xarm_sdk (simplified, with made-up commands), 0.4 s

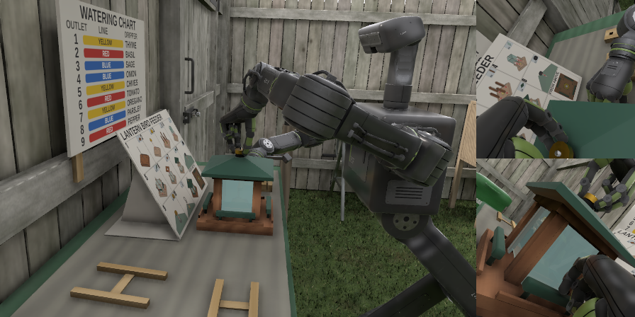R 408 -110 868, 23 53 -81, 33 75 58, 24, tips 16 19 107, 16 75 108, 6 43 74, -10 41 66, -21 39 60. L 420 -7 1033, 0 0 -100, -63 77 0, 22, tips 15 -26 124, 25 -63 126, 6 -62 125, -10 -42 56, -22 -42 51. Base. Camera 415 971 1271, 1 -97 -26, -100 -2 4
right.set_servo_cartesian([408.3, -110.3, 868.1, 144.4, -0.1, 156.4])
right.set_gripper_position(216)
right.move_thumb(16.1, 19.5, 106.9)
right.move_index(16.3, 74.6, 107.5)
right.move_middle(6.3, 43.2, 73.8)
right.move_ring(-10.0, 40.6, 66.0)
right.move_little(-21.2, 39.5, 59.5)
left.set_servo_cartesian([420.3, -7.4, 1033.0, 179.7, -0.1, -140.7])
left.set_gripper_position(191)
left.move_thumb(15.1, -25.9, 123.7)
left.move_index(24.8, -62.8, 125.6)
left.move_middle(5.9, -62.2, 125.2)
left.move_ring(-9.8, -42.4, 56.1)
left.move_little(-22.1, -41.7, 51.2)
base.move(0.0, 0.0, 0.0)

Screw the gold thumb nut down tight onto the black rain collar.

right.set_servo_cartesian([407.4, -112.0, 857.7, 145.6, -0.2, 156.5])
right.set_gripper_position(85)
right.move_index(17.3, 66.0, 107.9)
right.move_middle(6.3, 43.4, 73.5)
right.move_little(-20.9, 39.6, 59.6)
left.set_servo_cartesian([418.9, -6.6, 1031.1, 179.4, -0.2, -184.3])
left.set_gripper_position(58)
left.move_thumb(15.0, -39.2, 120.0)
left.move_index(22.7, -52.1, 122.5)
left.move_middle(5.7, -54.6, 122.4)
left.move_ring(-9.8, -42.8, 55.6)
left.move_little(-21.8, -41.8, 51.2)
base.move(0.0, 0.1, 0.0)
